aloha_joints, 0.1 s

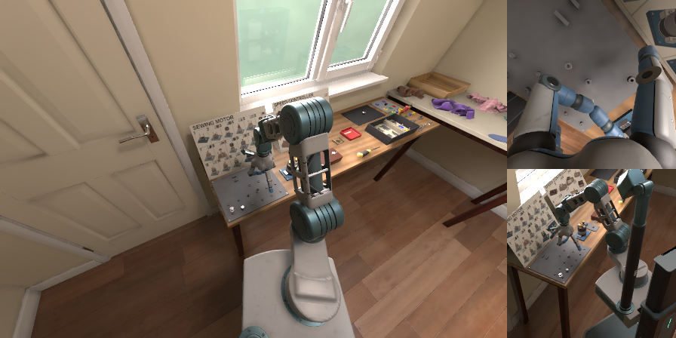R joints 6 -28 26 115 0 40 88, 557 115 803, 0 0 -100, 40 -91 0, 0, tips 0 -8 127, 106 0 152, 0 9 126, -106 0 152. Torso joints 529. Base. Head -1 50. Camera 17 163 1497, 64 -1 -77, -1 -100 0
[0.103, -0.481, 0.446, 2.002, 0.001, 0.691, 1.532, 0.00, 0.000, -0.008, 0.127, 0.106, 0.000, 0.152, 0.000, 0.009, 0.126, -0.106, 0.000, 0.152, 0.529, 0.000, 0.000, 0.000, -0.011, 0.874]

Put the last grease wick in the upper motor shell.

[0.172, -0.450, 0.376, 1.981, -0.011, 0.780, 1.432, 0.00, 0.000, -0.006, 0.126, 0.104, 0.000, 0.153, 0.000, 0.006, 0.124, -0.102, 0.000, 0.154, 0.529, 0.000, 0.000, 0.000, -0.011, 0.874]
